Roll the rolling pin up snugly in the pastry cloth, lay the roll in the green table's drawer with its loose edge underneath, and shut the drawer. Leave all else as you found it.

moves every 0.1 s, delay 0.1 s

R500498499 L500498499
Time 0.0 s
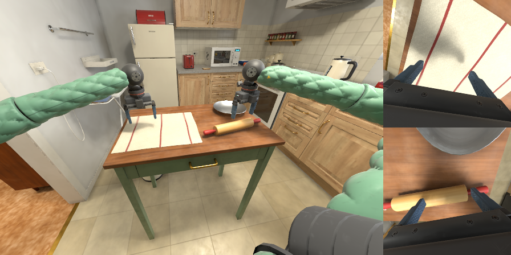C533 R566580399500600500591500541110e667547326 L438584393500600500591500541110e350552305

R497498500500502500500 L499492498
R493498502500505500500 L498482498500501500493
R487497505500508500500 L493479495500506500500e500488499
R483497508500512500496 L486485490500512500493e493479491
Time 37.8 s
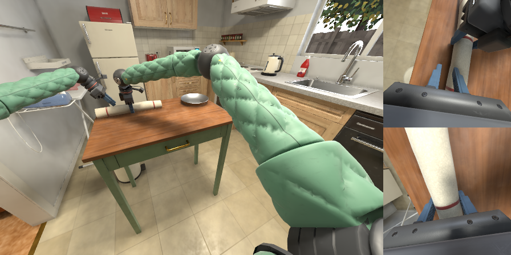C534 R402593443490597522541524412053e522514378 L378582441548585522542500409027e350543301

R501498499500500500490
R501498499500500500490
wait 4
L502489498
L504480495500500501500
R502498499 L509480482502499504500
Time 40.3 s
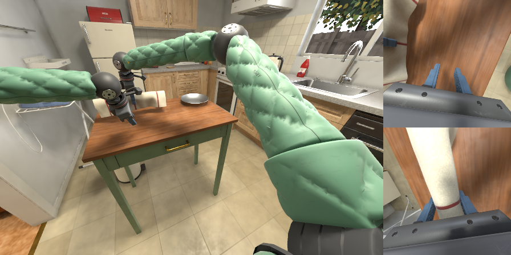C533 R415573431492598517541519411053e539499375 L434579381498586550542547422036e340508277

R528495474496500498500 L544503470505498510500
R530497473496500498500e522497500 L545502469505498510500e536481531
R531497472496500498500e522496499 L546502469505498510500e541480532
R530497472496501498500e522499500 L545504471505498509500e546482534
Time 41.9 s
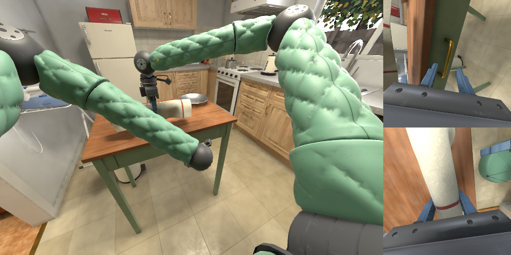C533 R454572394500600500540500409053e575491370 L486609368464553577522585452045e405506324

hold
hold
hold
R498497498
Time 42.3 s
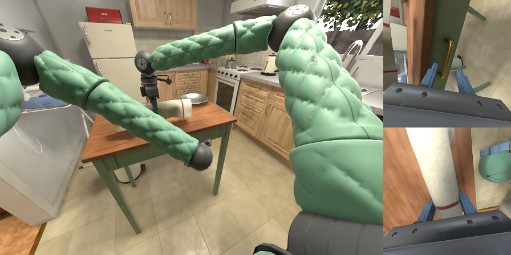C533 R454572394500600500540500409053e575491370 L486609368464553577522585452045e405506324

R497497498
hold
hold
hold
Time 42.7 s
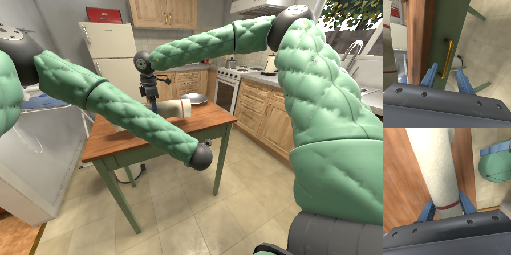C533 R453572394500600500540500409053e575491370 L486609368464553577522585452045e405506324

hold
hold
L495504506500501500496
L492509514501501500492
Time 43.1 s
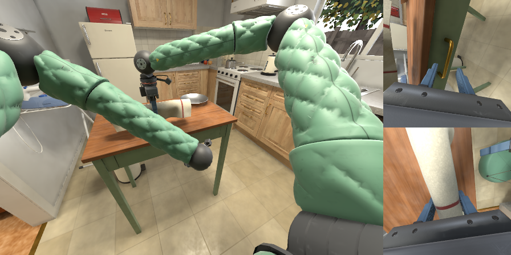C533 R454572394500600500540500409053e575491370 L486609368464553577522585452045e405506324

L490512517
L492511516500500500488
L493509514
R500497498 L494507511
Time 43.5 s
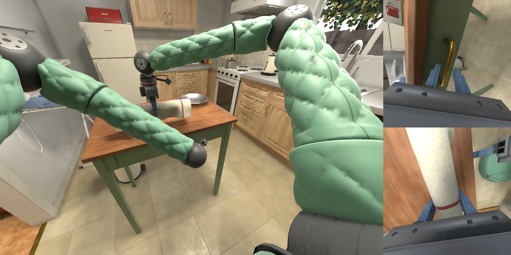C533 R454572394500600500540500409053e575491370 L483615376464553577522585452033e402509324

L496503506
hold
L500499499
L500499499500500500488
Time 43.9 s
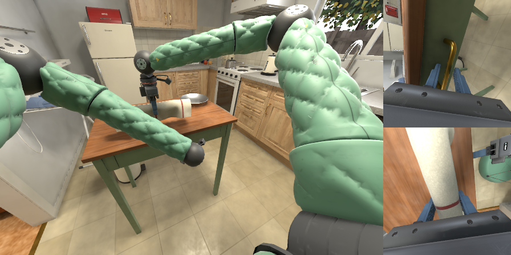C533 R454572394500600500540500409053e575491370 L481616378464553577522585452033e401511325

hold
hold
hold
L500498498501500500480
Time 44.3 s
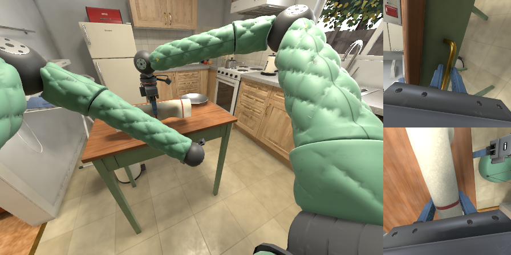C533 R454572394500600500540500409053e575491370 L481616378464553577522585452021e401511325

hold
L500498498500500500500
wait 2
L502498493e503501501
L505498487e505501502
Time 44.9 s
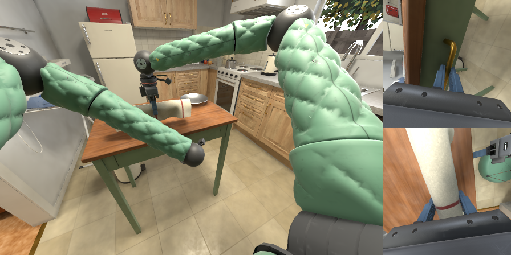C533 R454572394500600500540500409053e575491370 L481616378464553577522585452012e401511325

L507498482e506502503
R501497497 L510498477e507503504
R507497492 L512498473e509504504
R513497486 L514498469e511505505
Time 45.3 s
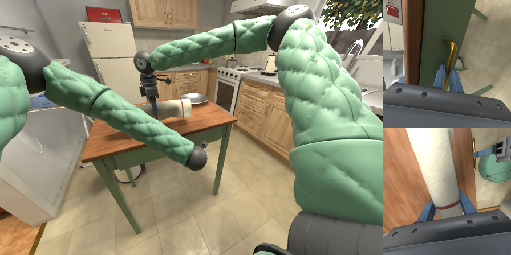C534 R454572394500600500540500409053e575491369 L484616373464553577522585452012e404511325

R522497480 L517498463e514504506
R528498475 L520498457e519506508
R531498472 L521498455e521508509
R532497470 L521498454e524509509
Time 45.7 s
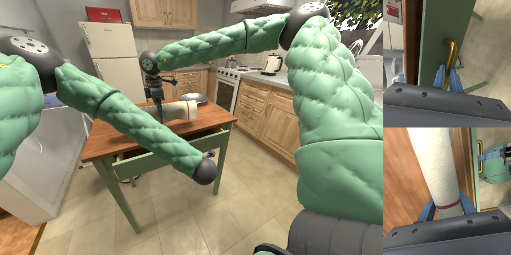C534 R462572387500600500540500409053e585491367 L490616358464553577523585452012e411512328

R532498470 L521498454e526509509
R531499470 L521498454e528511509
R526503471 L519498457e528511508
R521508472 L518498460e535499504
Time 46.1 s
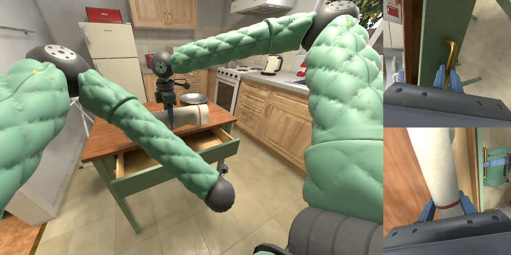C533 R476572375500600500540500409053e598491362 L499616339464553577523585452012e422516332

R514509477 L514498469e536485498
R508507483 L509498479e526487497
R502503491 L505498489
hold
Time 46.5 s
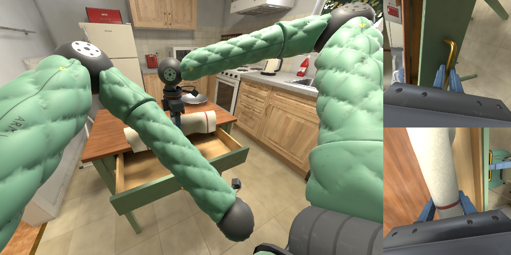C533 R483576366500600500540500409053e604492361 L505616326464553577523585452012e436513333

L500498499
hold
hold
hold
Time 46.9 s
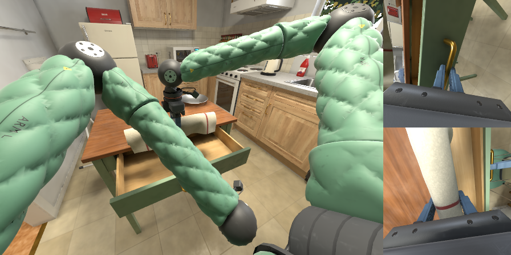C533 R483577365500600500540500409053e605493361 L505616325464553577523585452012e438513333

hold
hold
hold
hold
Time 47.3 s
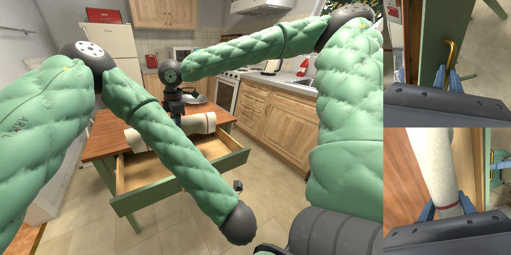C533 R483577365500600500540500409053e605493361 L505616325464553577523585452012e438513333

hold
R500499499
R500509498
R500520498e496510508
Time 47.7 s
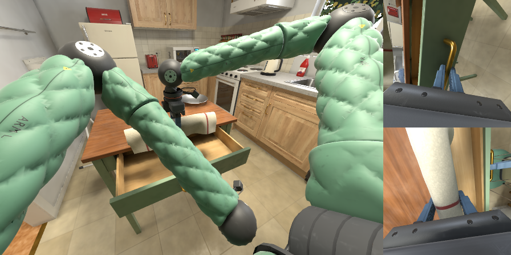C533 R483577365500600500540500409053e605493361 L505616325464553577523585452012e438513333

R499534499e493514512
R499542499e491517514
R500546499e490521516
R500544498
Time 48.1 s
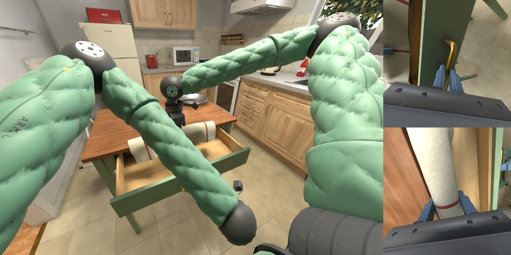C533 R483594365500600500540500409053e601499366 L505616325464553577523585452012e438513333

R500540497e495535519
R500533497e499536517
R503523493500501500500e501524510
R505516486500503500500e501513505
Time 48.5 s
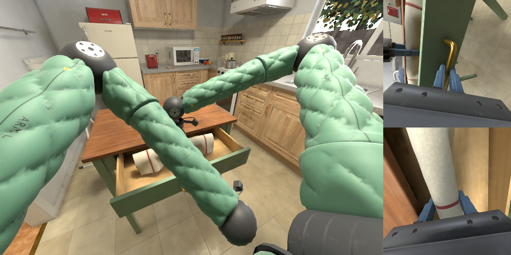C533 R483611364500600500540500408053e599510372 L505616325464553577523585452012e438513333

R508511481500504500500e503508502
R509507479500504500500e504505500
R509505478500504500500e505506500
R508505480500504500500e508516503
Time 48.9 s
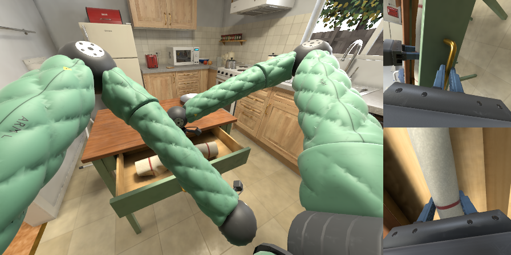C533 R486616358500600500536500407053e600511372 L505616325464553577523585452012e438513333

R507506483500504500500e510524505
R506506486500504500500e508520504
R505506487500504500500e503511502
R505504487500503500500
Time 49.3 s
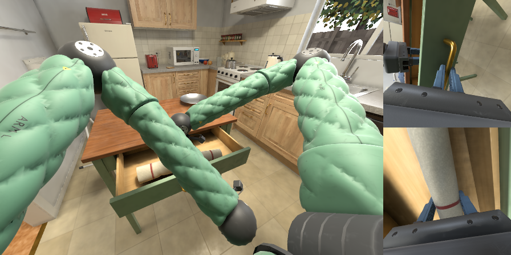C533 R489619351500600500530500405053e603518373 L505616325464553577523585452012e437513333

R504503488
R503502491500501500510
R502500495500501500506
R501499497500500500500
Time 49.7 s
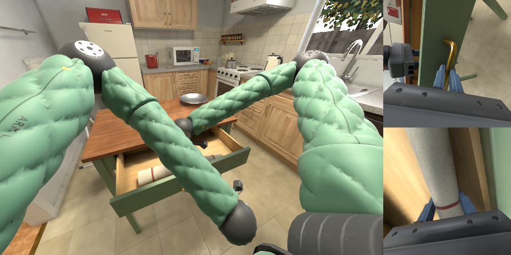C533 R491622347500600500527500404053e603519374 L505616325464553577523585452012e437513333

hold
hold
hold
hold
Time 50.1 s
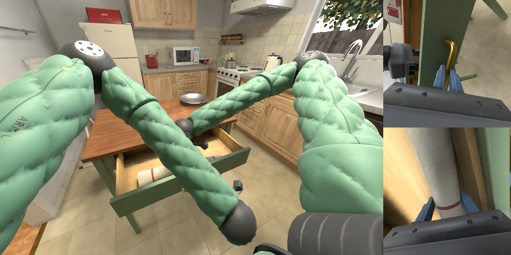C533 R492622346500600500527500404059e604519374 L505616325464553577523585452012e437513333

R500497499
R500488499
R499478499
R499470500e508489493
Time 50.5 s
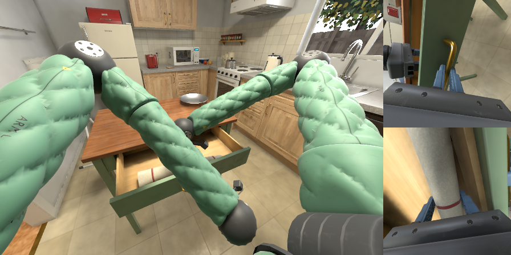C533 R492620346500600500527500404059e604518373 L505616325464553577523585452012e438513333

R499467501500500500505e509486491
R498461505
R499458510500500500509
R507458519
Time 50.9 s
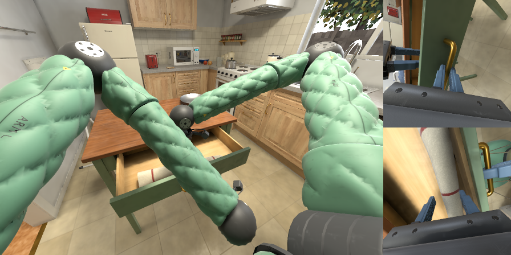C533 R491607348500600500527500404063e608512369 L505616325464553577523585452012e437513333

R516461528e530499483
R522465533e533503482
R524466536500500500504e532506482
R525470535e528509484
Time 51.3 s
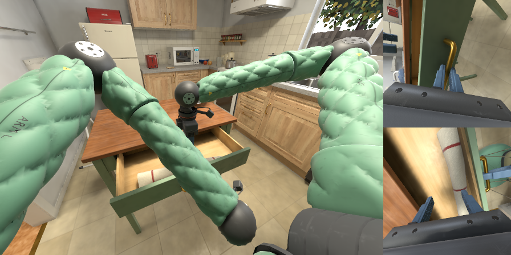C533 R497590359500600500527500404068e620510362 L505617325464553577523585452012e438513333

R524471533
R518477525
R512483517
R505491508
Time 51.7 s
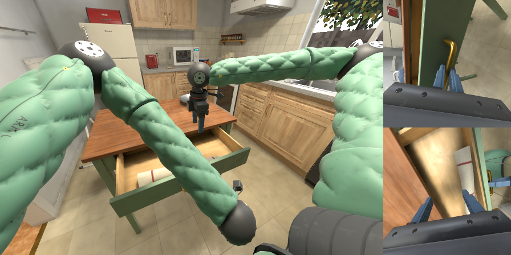C533 R507579373499600499527499404072e631513355 L505616325464553577523585452012e437513333

hold
hold
hold
hold
L499498502
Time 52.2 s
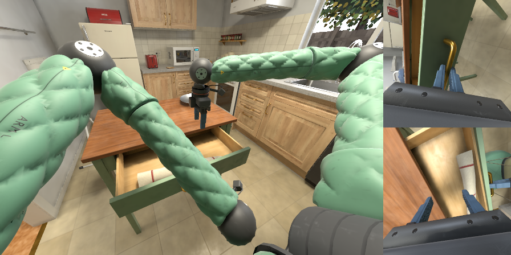C533 R508577375500600500527500404072e632513354 L505616325464553577523585452012e437513333

L497498507
L493498513
L491498519
L488498525
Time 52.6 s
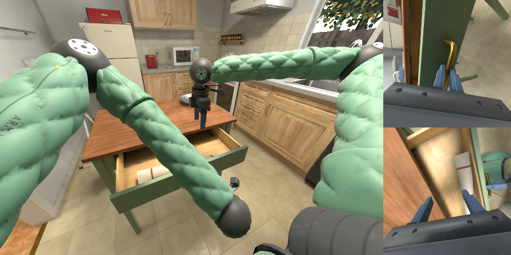C533 R508577375500600500527500404072e632513355 L502616331464553577522585452012e432512332

L486498530
L485498532e477492494
L485498531e479492494
L485498530e479495495
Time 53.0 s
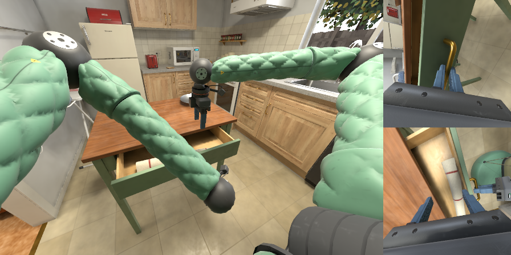C533 R509577375500600500527500404072e632514355 L497616343465553577522585452012e425509330

L486498528e480498496
L487498527e483498496
L488498525e486498496
L489498523e487499497
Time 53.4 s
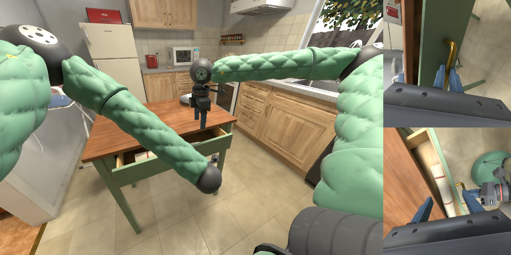C533 R509577375500600500527500404072e632514355 L492616355465553577522585452012e417507328

L489498521e489501498
L490498519e490501498
L491498518e491502498
L492498516e493502499
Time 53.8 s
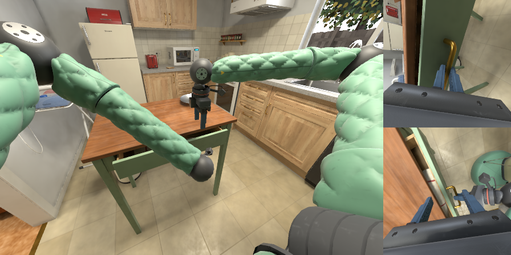C533 R509577375500600500527500404072e632514354 L487616365465553577522585452012e410505326

L493498514e494502500
L494498512e495502500
L494498511e496503500
L495498509
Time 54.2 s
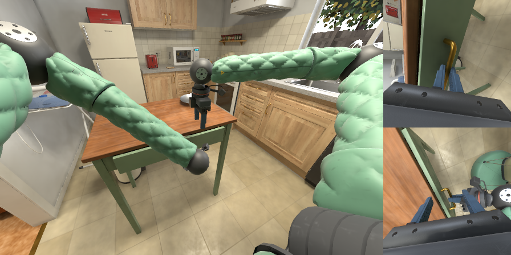C533 R509577375500600500527500404072e632514354 L484616371465553577522585452012e408505325

L496498508
L497498505
L498498504
L498498502
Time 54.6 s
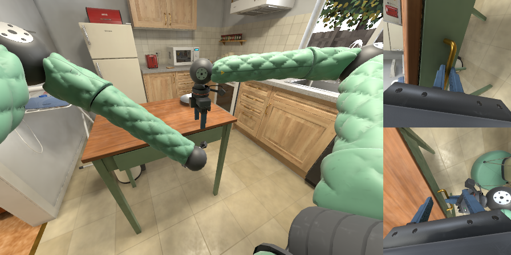C533 R509577375500600500527500404072e632514354 L483616374465553577522585452012e406506325

L498498502
L499498501
L499498500
L499498500
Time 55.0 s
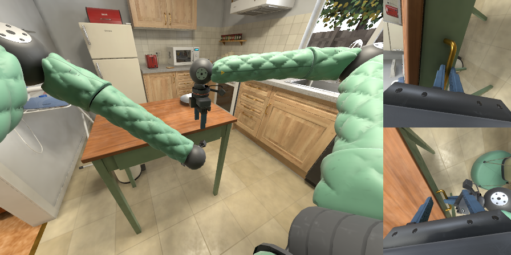C533 R509577375500600500527500404072e632514354 L482616375465553577522585452012e406506324

L499498500
L499498500
L500498499
L500498498
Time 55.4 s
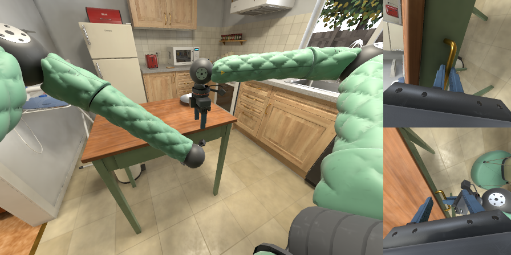C533 R509577375500600500527500404072e632514354 L481616377464553577522585452012e405506324

L500498498
L500498498
L500498498
L500498499
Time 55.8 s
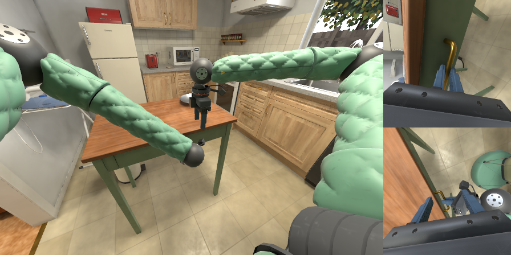C533 R509577375500600500527500404072e633514354 L481616378464553577522585452012e405506324

L499498500
L499498500
hold
hold
L500498499500500500528
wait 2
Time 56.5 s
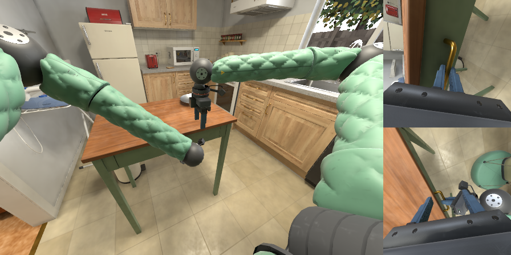C533 R509577375500600500527500404072e632514354 L481616379464553577523585452012e404506324

hold
L499499499
hold
L501497496e504499501
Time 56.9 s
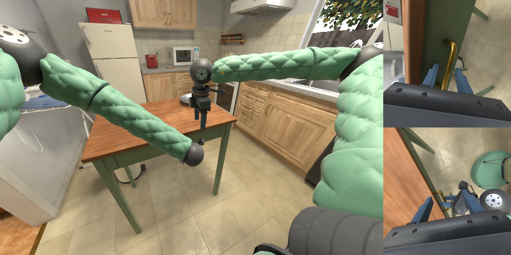C533 R509577375500600500527500404072e632514354 L480616379464553577522585452040e404506324

L504492489
L508487482
L510483476
L512480473
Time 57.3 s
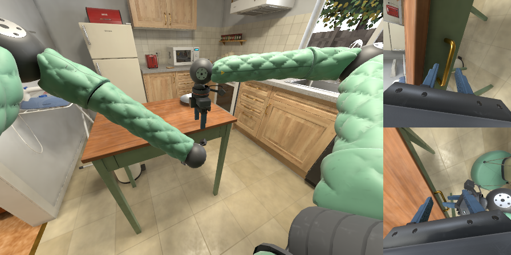C533 R509577375500600500527500404072e632514354 L483613374464553577522585452040e406504324

L512480473e509489497
L511483476
L508487482
L504491488
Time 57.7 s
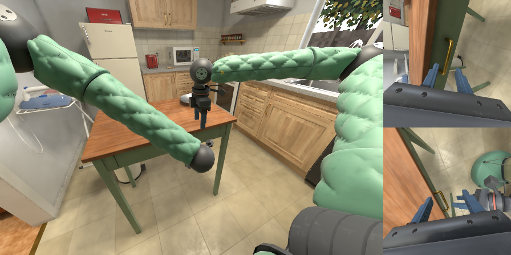C533 R509577375500600500527500404072e632514354 L488606363465553577522585452040e409498322

hold
hold
L500499499
hold
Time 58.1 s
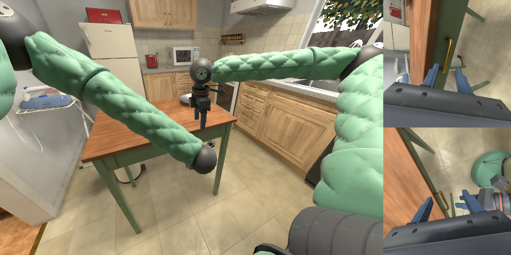C533 R509577375500600500527500404072e632514354 L488604361464553577522585452040e409497321

hold
hold
hold
hold
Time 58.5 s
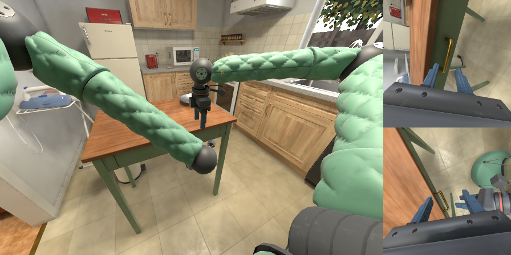C533 R509577375500600500527500404072e632514354 L488604361464553577522585452040e409497322

hold
hold
hold
hold
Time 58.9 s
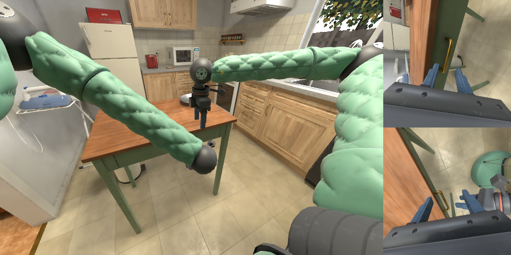C533 R509577375500600500527500404072e632514354 L488604361464553577522585452040e409497322

done
